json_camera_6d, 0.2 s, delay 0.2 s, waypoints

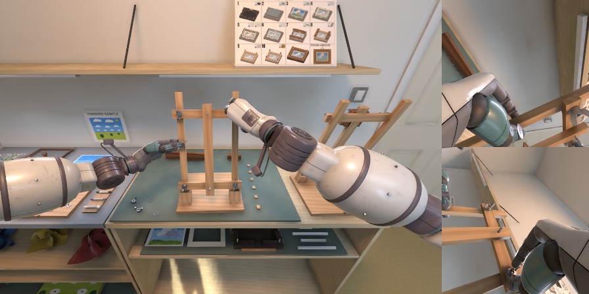R 55 -113 602, -4 -25 97, -73 -65 -20, 6, tips 21 39 153, 24 77 155, 9 54 93. L -153 -11 669, 98 -20 -5, 0 25 -97, 1, tips 23 -44 153, 26 -74 155, 9 -56 78. Base. Head 0 30. Camera 1444, 0 -87 -50
{"right": {"position": [0.055, -0.113, 0.602], "rotation": [-0.680, 0.715, 0.160, -0.732, -0.651, -0.201], "gripper": 0.006, "thumb": [0.021, 0.039, 0.153], "index": [0.024, 0.077, 0.155], "middle": [0.009, 0.054, 0.093]}, "left": {"position": [-0.153, -0.011, 0.669], "rotation": [-0.210, -0.946, -0.245, 0.004, 0.250, -0.968], "gripper": 0.001, "thumb": [0.023, -0.044, 0.153], "index": [0.026, -0.074, 0.155], "middle": [0.009, -0.056, 0.078]}, "base": [0.000, 0.000, 0.000], "head": [0.001, 0.525]}

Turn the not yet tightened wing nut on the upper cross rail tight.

{"right": {"position": [0.054, -0.112, 0.602], "rotation": [-0.887, 0.452, 0.090, -0.460, -0.851, -0.255], "gripper": 0.000, "thumb": [0.026, 0.045, 0.152], "index": [0.024, 0.075, 0.155], "middle": [0.009, 0.054, 0.093]}, "left": {"position": [-0.153, -0.010, 0.669], "rotation": [-0.210, -0.944, -0.255, 0.006, 0.260, -0.966], "gripper": 0.000, "thumb": [0.022, -0.067, 0.145], "index": [0.028, -0.051, 0.147], "middle": [0.009, -0.056, 0.078]}, "base": [0.000, 0.000, 0.000], "head": [-0.007, 0.531]}
